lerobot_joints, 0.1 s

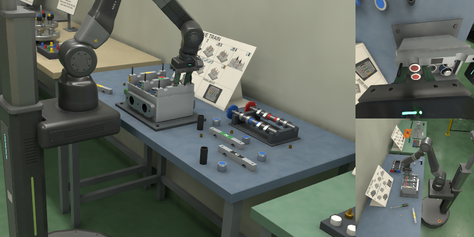R joints 12 34 99 18 51 66, 455 -95 133, 1 25 -97, -100 2 -1, 38. Torso joints 545. Base. Camera -646 -1530 695, 57 74 -36, 81 -59 5
{"j1.pos": 12.5, "j2.pos": 34.4, "j3.pos": 98.9, "j4.pos": 18.3, "j5.pos": 50.7, "j6.pos": 66.3, "grip.pos": 34, "t1.pos": 545.0, "forward.pos": 0.0, "left.pos": 0.0, "turn_left.pos": 0.0}

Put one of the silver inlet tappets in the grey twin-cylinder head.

{"j1.pos": 12.5, "j2.pos": 32.9, "j3.pos": 98.5, "j4.pos": 17.8, "j5.pos": 52.6, "j6.pos": 67.1, "grip.pos": 40, "t1.pos": 545.0, "forward.pos": 0.1, "left.pos": 0.2, "turn_left.pos": 0.0}
